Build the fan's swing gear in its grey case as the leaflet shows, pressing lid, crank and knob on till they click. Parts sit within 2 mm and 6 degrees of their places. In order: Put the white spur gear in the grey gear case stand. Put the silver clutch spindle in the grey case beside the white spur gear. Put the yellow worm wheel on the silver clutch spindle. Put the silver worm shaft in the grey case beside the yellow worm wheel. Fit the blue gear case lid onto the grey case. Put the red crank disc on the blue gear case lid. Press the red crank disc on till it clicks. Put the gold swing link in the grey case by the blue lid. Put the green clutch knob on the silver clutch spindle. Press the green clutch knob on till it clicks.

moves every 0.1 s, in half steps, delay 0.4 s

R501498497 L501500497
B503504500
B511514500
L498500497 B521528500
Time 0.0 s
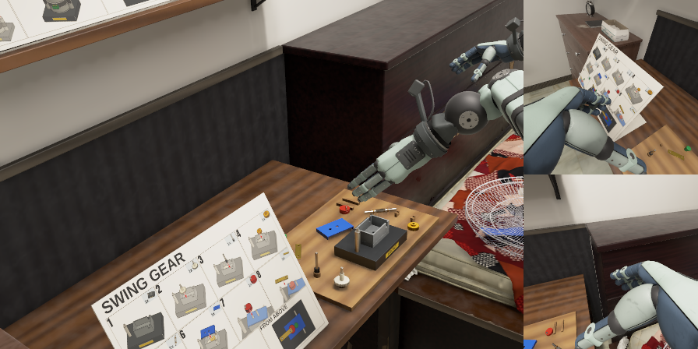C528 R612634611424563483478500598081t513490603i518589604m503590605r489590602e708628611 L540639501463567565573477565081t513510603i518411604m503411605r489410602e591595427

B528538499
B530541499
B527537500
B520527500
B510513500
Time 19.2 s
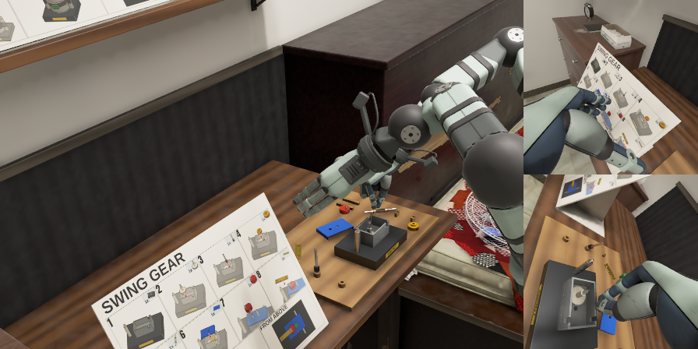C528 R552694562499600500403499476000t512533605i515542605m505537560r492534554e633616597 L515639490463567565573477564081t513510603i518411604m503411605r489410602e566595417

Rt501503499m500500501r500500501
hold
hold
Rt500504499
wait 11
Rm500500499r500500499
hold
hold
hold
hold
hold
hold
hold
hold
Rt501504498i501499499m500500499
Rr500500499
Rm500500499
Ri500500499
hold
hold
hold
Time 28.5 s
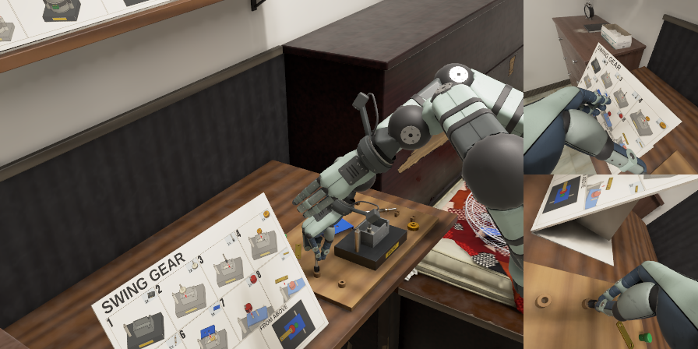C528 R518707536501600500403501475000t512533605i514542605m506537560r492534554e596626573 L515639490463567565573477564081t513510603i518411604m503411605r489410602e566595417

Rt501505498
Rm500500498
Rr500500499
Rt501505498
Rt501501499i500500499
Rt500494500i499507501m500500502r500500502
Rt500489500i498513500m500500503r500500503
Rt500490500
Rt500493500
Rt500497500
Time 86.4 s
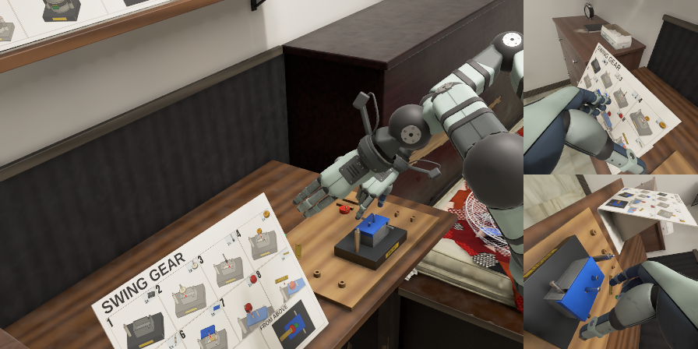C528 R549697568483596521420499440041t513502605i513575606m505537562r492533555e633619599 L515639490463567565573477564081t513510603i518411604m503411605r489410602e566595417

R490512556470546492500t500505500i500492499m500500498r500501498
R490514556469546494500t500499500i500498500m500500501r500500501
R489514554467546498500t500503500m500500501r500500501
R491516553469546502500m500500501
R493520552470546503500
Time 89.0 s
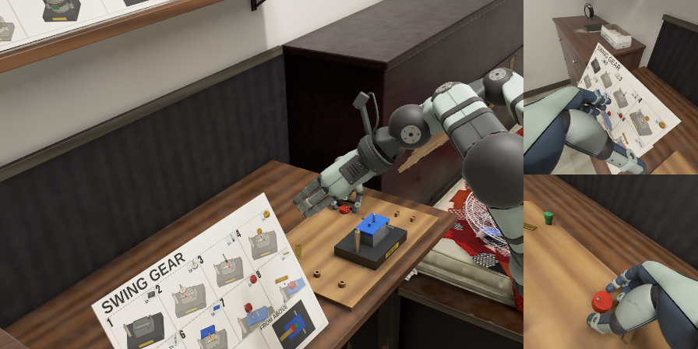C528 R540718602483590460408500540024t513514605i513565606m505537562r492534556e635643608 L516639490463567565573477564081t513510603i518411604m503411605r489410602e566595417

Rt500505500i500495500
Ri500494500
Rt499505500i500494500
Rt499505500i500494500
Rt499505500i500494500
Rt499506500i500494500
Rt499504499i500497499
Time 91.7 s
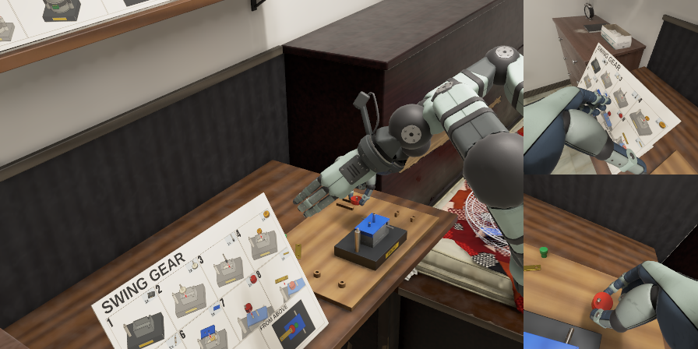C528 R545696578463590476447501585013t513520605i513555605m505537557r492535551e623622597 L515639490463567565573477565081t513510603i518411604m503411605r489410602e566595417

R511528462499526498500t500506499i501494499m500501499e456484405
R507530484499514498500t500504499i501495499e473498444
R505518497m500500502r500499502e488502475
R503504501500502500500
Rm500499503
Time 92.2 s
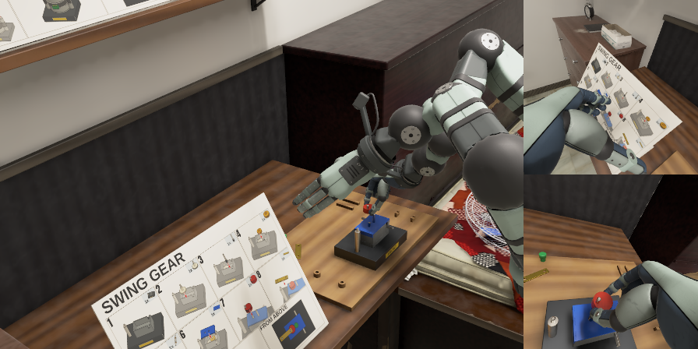C528 R549693558457590493484500599013t514520604i513555605m506537554r492536548e604606563 L515639490463567565573477564081t513510603i518411604m503411605r489410602e566595417

hold
hold
R499500503502504499500
R498502505503506496500e495498480
R498504505503506496500
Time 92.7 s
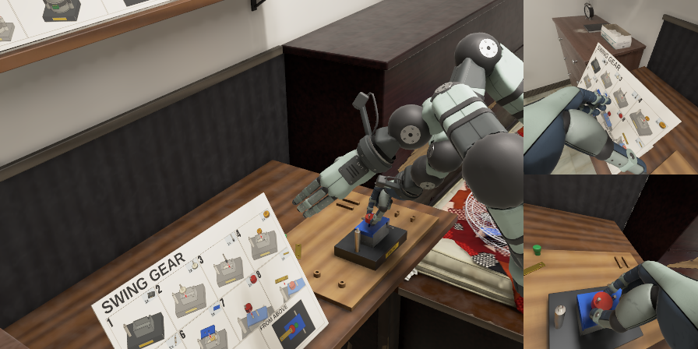C528 R550696557457590495489500599013t514520604i513555606m506537556r492535550e602606559 L515639490463567565573477564081t513510603i518411604m503411605r489410602e566595417

R499504503502504499500e495498480
R501508502
R501510502500502500500
R503510501
R503508501
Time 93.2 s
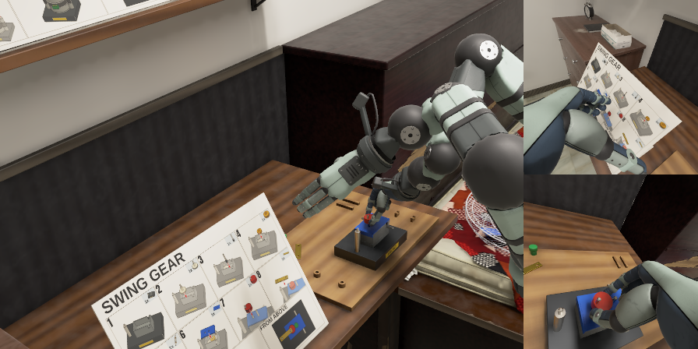C528 R549697558459591498492499600013t514520604i513555606m506536557r492535550e601606556 L515639490463567565573477564081t513510603i518411604m503411605r489410602e566595417

R503506501
hold
hold
hold
hold
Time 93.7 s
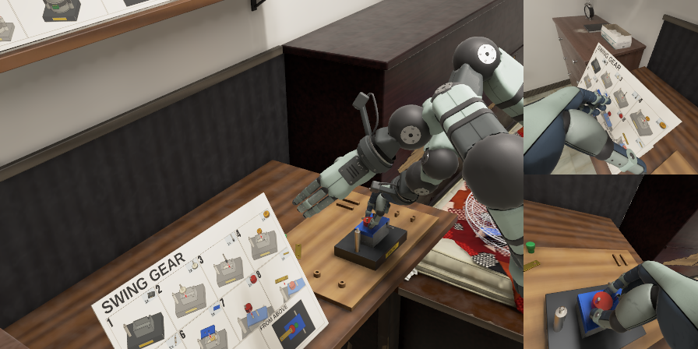C528 R549700558459591499493499600013t514520604i513555606m506536557r492535550e600607555 L515639490463567565573477564081t513510603i518411604m503411605r489410602e566595417

hold
R504498503
hold
hold
hold
hold
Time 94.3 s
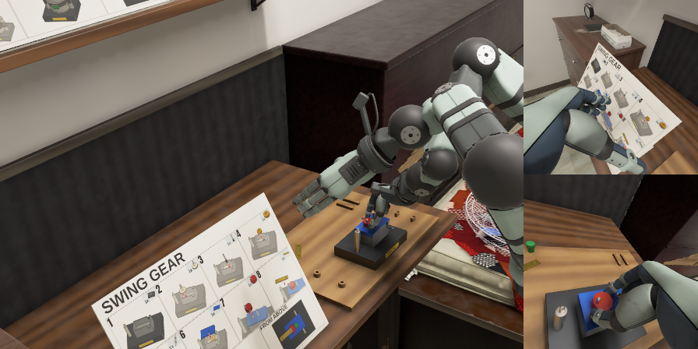C528 R549700558459591499493499600013t514520604i513555606m506536557r492535550e600607555 L515639490463567565573477564081t513510603i518411604m503411605r489410602e566595417

Re494514517
Re492524530
Rt500503500i500497499r500500501e492522527
Rt500501500i500499500r500500501
Rt500499500i500501500r500500499e500498496
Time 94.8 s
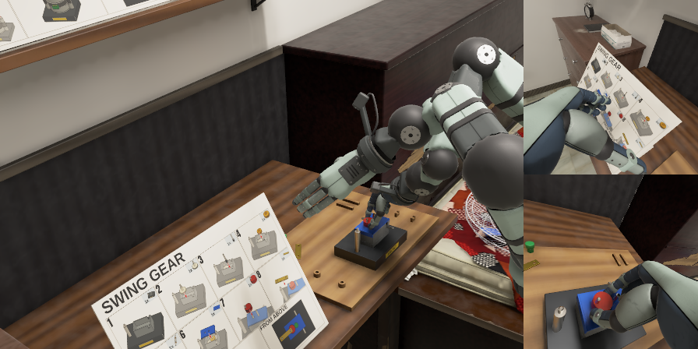C528 R549699558459591499494498600013t514520604i513555606m506536557r492535550e600608556 L515639490463567565573477564081t513510603i518411604m503411605r489410602e566595417

Rr500500499
Rt500499500i500501500
Rt500499500i500501500
Rt500496500i500504500
R503498501
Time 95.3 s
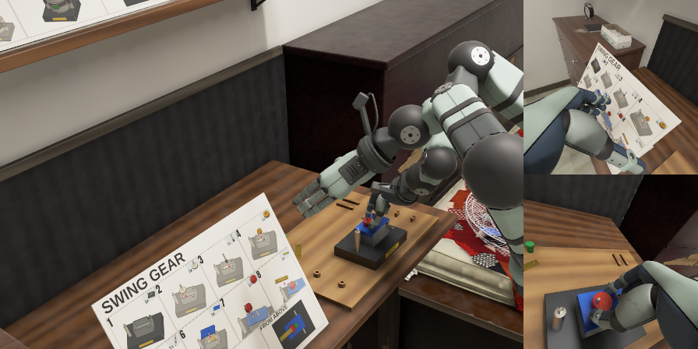C528 R549700558459591499494499600015t513518605i513556606m506537557r492535550e599610558 L515639490463567565573477564081t513510603i518411604m503411605r489410602e566595417

Rt500498500i500505500m500500502r500499503
Rm500500504r500499504
Rt500501500m500500504r500499505
Rm500500503
Rt499501500m500500502
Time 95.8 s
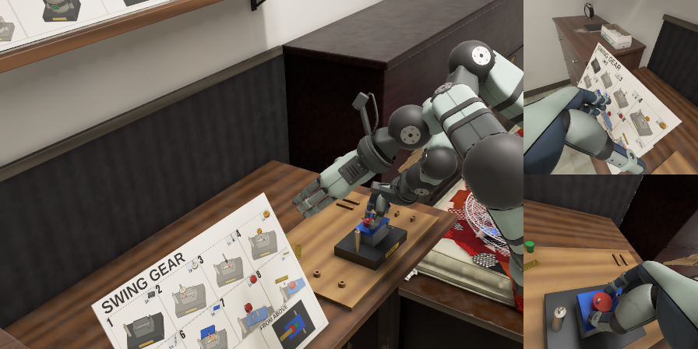C528 R549699558459591499493499600021t513515605i513560606m506537557r492535550e599609558 L515639490463567565573477564081t513510603i518411604m503411605r489410602e566595417

R503498501r500500501e498506508
R503494501502498499500e498506508
R503490501506496494500e499500498
R502486499515492489500e497496483
R501484497522486483500
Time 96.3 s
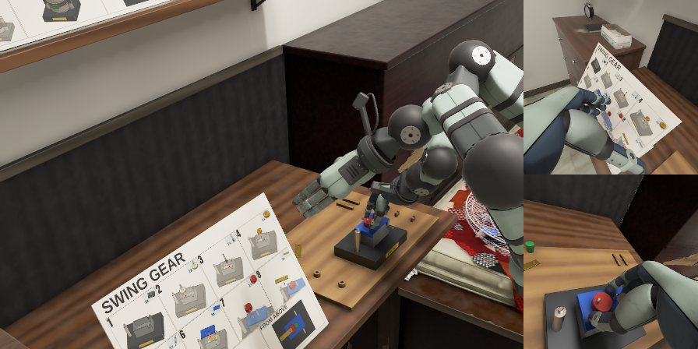C528 R549699558459591499493499600021t513516605i513562606m506536562r492534555e599610559 L515639490463567565573477564081t513510603i518411604m503411605r489410602e566595417

R500486496528482480500
R502488495532482480500
R502490495535482480500
R503494494531482482500
R503496496523486487500
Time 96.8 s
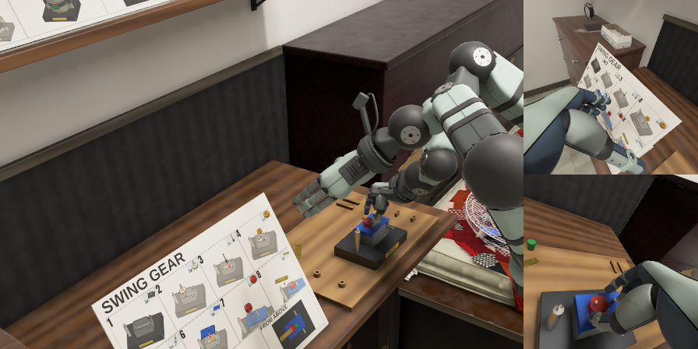C528 R549696558469595509483485597021t512516605i513562606m506536562r492534555e598609554 L515639490463567565573477564081t513510603i518411604m503411605r489410602e566595417

R503498498
hold
R503500501500500500500
hold
hold
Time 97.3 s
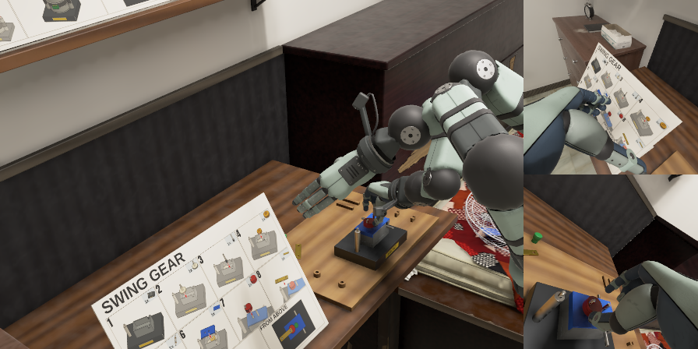C528 R549695557480594527468467589021t512516605i513562606m506536562r492534555e595610543 L515639490463567565573477564081t513510603i518411604m503411605r489410602e566595417

Rt502501500i500502500m500500501
Rt520511499i500512500m499500510r500500503
Rt539528490i503530495m498516534r499503522
Rt543545476i505548482m497558541r496532544
Rt524554464i507543479m499585519r494577532
Rt497549464i507527483m500578490r495582508
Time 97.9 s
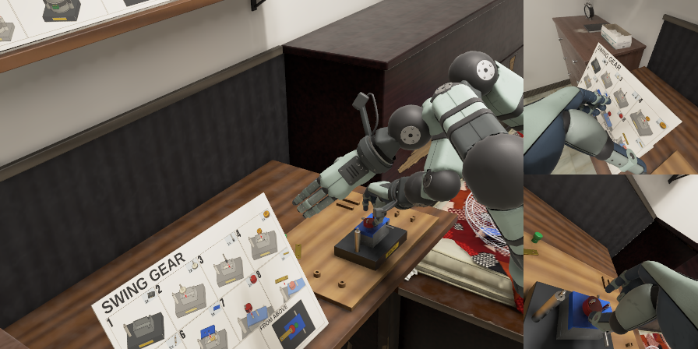C528 R549695557480594527468467589020t517518605i513565606m505536564r492534556e595610543 L515639490463567565573477564081t513510603i518411604m503411605r489410602e566595417

Rt487532477i505510492
Rt494513488i502501499m501515487
Rt497500501i497486512m500491507r500501499
Rt497485509i492459522m499451519r501468514
Rt488473512i493436519m500418498r504429503
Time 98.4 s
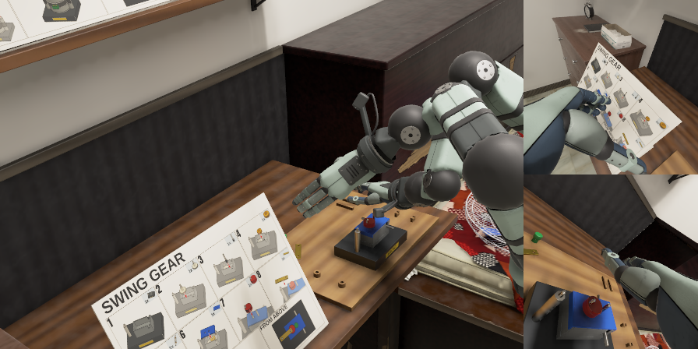C528 R549695557480594527468467589025t552583565i521617586m503624590r486613591e595610543 L515639490463567565573477564081t513510603i518411604m503411605r489410602e566595417

Rt478463506i497438508m502425468r505423473
Rt474465496i500460499m503456461r505448458
Rt480474495i501482497
Rt490487496i500494498
Rt495494499m500499495r500499495
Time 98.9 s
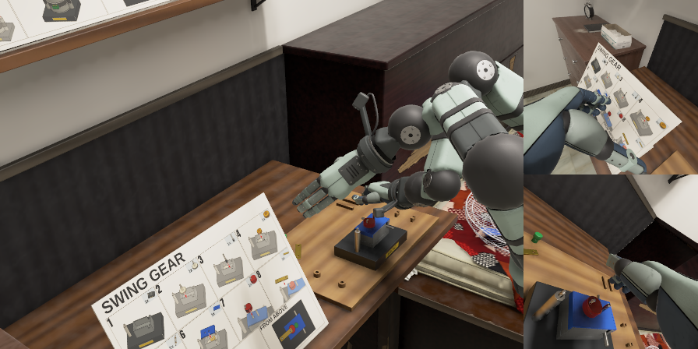C528 R549695557480594527468467589000t538563574i514559608m503549591r490551592e595610543 L515639490463567565573477564081t513510603i518411604m503411605r489410602e566595417

R503502501t498498499i500499500m500500496r500501496
R503508501t498499499i500499500
R503512501i500499500
hold
R503502501
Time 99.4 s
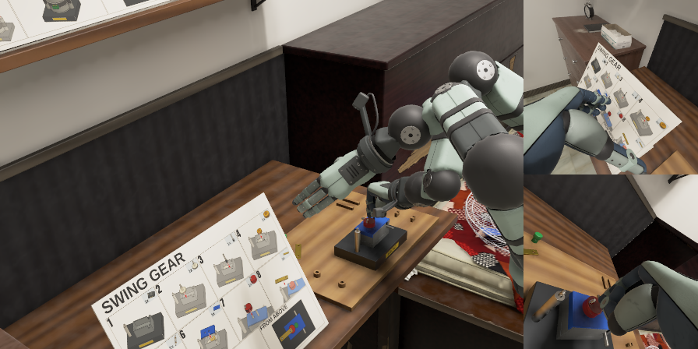C528 R549695557480594527468467589000t519538569i514541605m505537564r492533557e595610543 L515639490463567565573477564081t513510603i518411604m503411605r489410602e566595417

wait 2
R503502501
R504506500
R503510498
R503516498500500500500
R503522498
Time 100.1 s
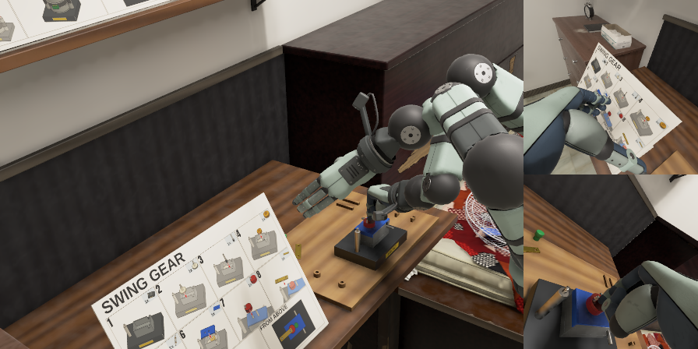C528 R549697557480594527468467589000t518538568i514540605m505537563r492534556e594611542 L515639490463567565573477564081t513510603i518411604m503411605r489410602e566595417

R504526500
R504528500
R503530498i501497499
R503532498i501496499
R502534499i501495498
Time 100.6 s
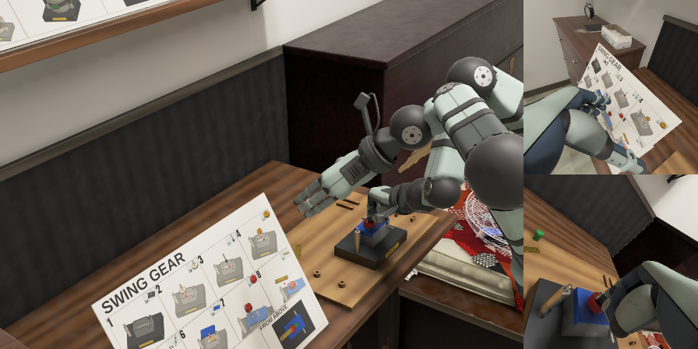C528 R549698557478593529469465588000t518538568i514543605m505537563r492534556e593613541 L516639490463566565573477564081t513510603i518411604m503411605r489410602e566595417

R502534499
Ri501493498
Ri501493498
hold
Ri501491497
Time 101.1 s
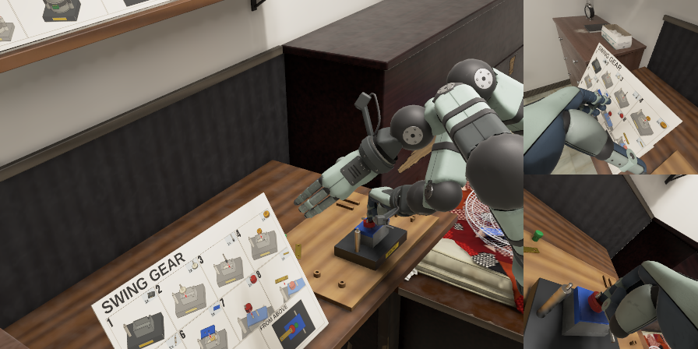C528 R550698557478593530469464588000t518538568i514545606m505537563r492534556e593613540 L516639490463566565573477564081t513510603i518411604m503411605r489410602e566595417

Ri501490497
R502534499i501489497
hold
R503536498i502488496
R503538498i502487496
Ri502486495
Ri502486495
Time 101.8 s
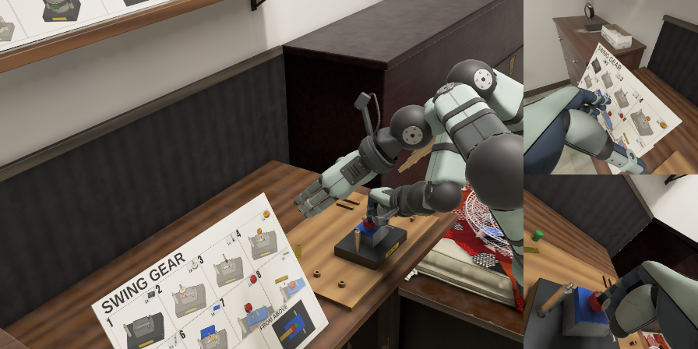C528 R549698557477593530469464588000t518538568i514546606m505537563r492534556e593614540 L516639490463566565573477564081t513510603i518411604m503411605r489410602e566595417

Ri503486495
Ri503486495
Ri502486494
hold
Ri496486493
Ri501484493
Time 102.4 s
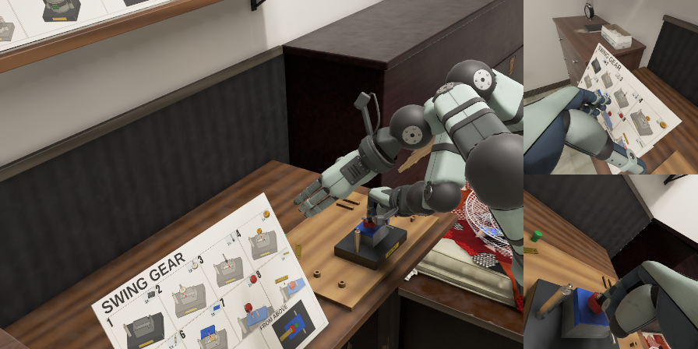C528 R550698558478592531469463588000t518538568i517543606m505537563r492534556e593614540 L516638490463566565573477564081t513510603i518411604m503411605r489410602e566595417

Ri503482492
hold
Ri504483493
Ri504483493
Ri504482492
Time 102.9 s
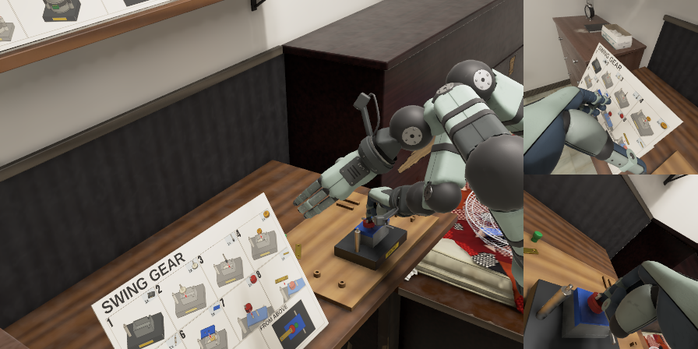C528 R549698557477592531469463588000t518538568i514544606m505537563r492534556e593614540 L516639489463566565573477564081t513510603i518411604m503411605r489410602e566595417

Ri504483493
hold
hold
hold
hold
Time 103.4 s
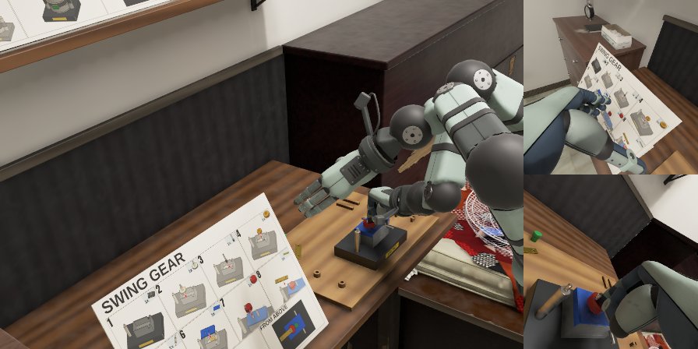C528 R549698558477592531469463588000t518538568i514542605m505537563r492534556e593614540 L516638490463566565573477564081t513510603i518411604m503411605r489410602e566595417

Ri504485493
R503540494
hold
Ri504483492
Ri505483491
hold
Ri505483491
hold
Ri504484492
R504542491i504485493
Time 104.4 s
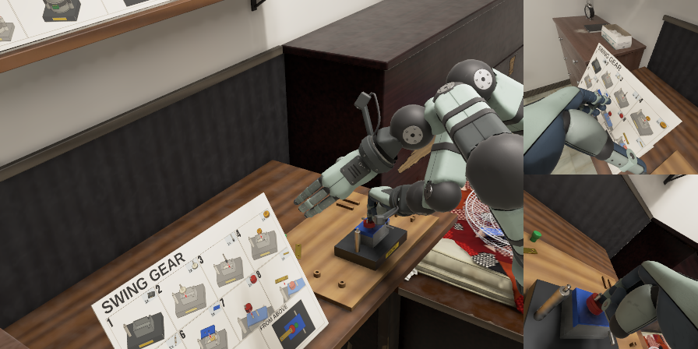C528 R549698558477592531470463588000t518537568i514541605m505537563r492534556e593613540 L516638490463566565573477564081t513510603i518411604m503411605r489410602e566595417

hold
R503538494i504484492
R504536495i505482491
hold
R503536494i505482491
Ri505482491
Ri505481491
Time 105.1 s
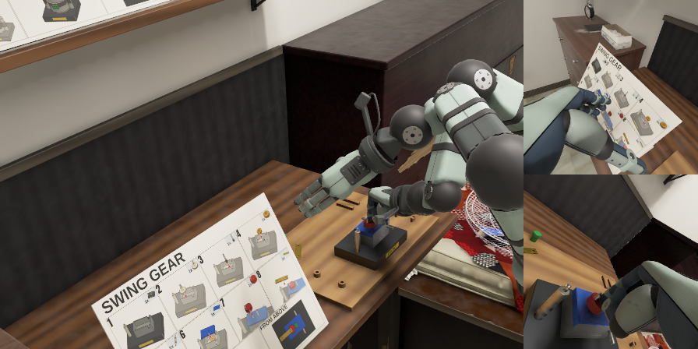C528 R550698558477593530469464588000t518537568i514542605m505537563r492534556e593613541 L516638490463566565573477564081t513510603i518411604m503411605r489410602e566595417

hold
Ri505482491
hold
Ri505483491
hold
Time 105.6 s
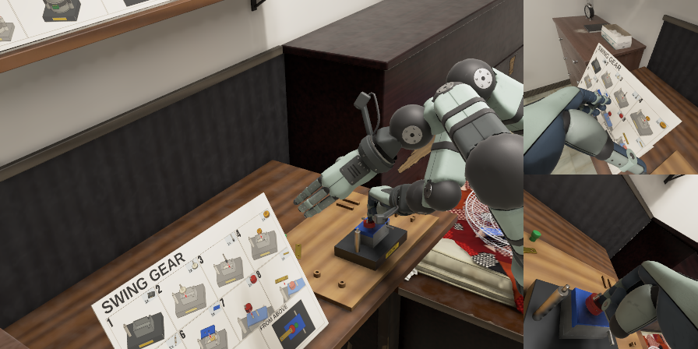C528 R550698558478593530470464588000t518537568i515539604m505537563r492534556e593613541 L516638490463567565573477564081t513510603i518411604m503411605r489410602e566595417

Ri504484492
hold
Ri504484492
Ri504485492
hold
hold
hold
Ri505483491
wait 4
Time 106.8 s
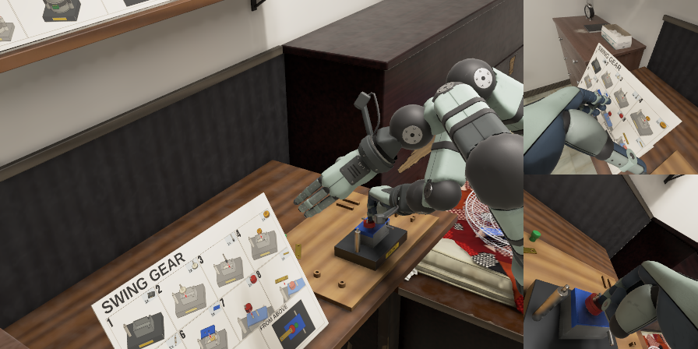C528 R550698558478593530470464588000t518537568i514540604m505537563r492534556e593613541 L516638490463567565573477564081t513510603i518411604m503411605r489410602e566595417

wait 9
Ri505483491
hold
hold
hold
hold
hold
Ri504483492
hold
Ri504485493
Ri504484492
hold
hold
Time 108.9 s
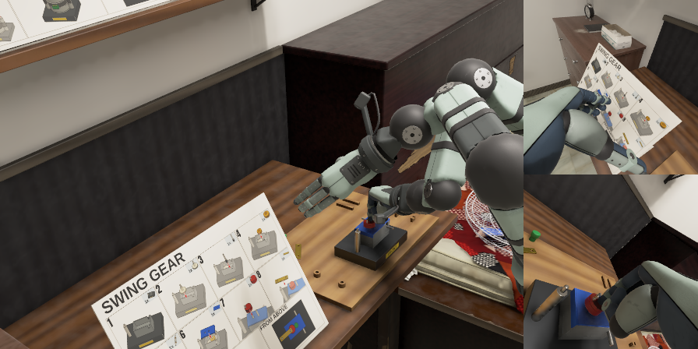C528 R550698558478593530470464588000t518537568i515539604m505537563r492534556e593613541 L516638490463567565573477564081t513510603i518411604m503411605r489410602e566595417

hold
Ri504486493
hold
Ri503486493
Ri503486493
hold
Ri503486494
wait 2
Ri504486493
Ri504486493
hold
Ri503487494
hold
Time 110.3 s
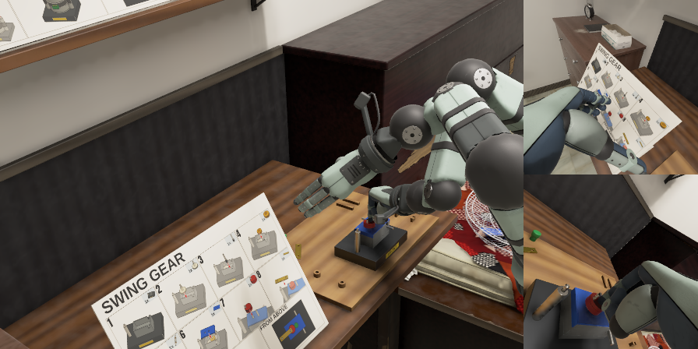C528 R550698558478593530469464588000t518537568i515539604m505537563r492534556e593613541 L516638490463567565573477564081t513510603i518411604m503411605r489410602e566595417

Ri503487494
Ri503488494
Ri503488495
hold
Ri503487494
Ri502488495
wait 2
Ri502488494
R499534494495498496500i501489495
R500526496
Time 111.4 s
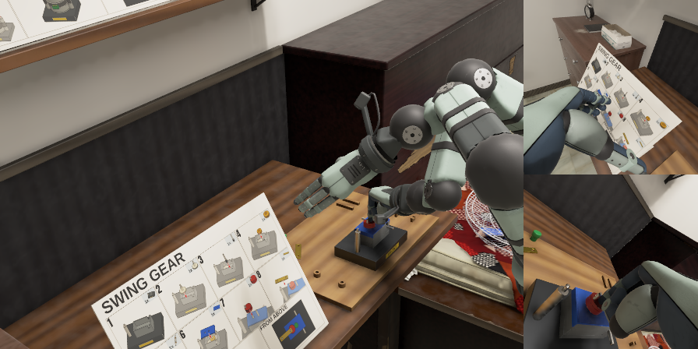C528 R550698558478593530469464588000t518537568i515540604m505537563r492534556e593613541 L516638490463566565573477564081t513510603i518411604m503411605r489410602e566595417

R501516497i503488495
R502504499
R502494499496496497500e510484501
R503482496497486499500i503489495e520472503
R504472495500474500500i501494497e531460506
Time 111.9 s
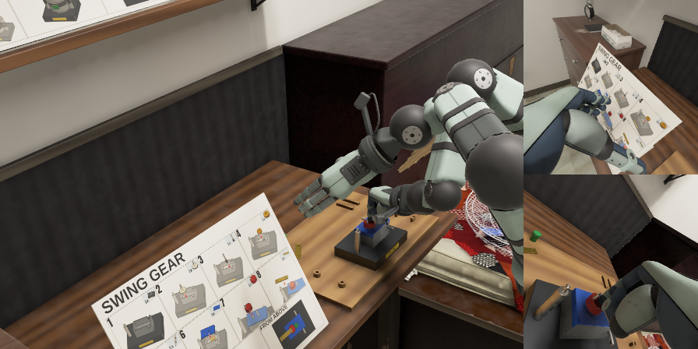C528 R550698558478593530469464588000t518537568i514540605m505537563r492534556e593613541 L516639490463567565573477564081t513510603i518411604m503411605r489410602e566595417

R506476499501462502500t500501500i499503501e537454504
R506488503501456502500i499506502e535462513
R505496504500452500500
R502500503500448500500i499504502
R502500503500448500500
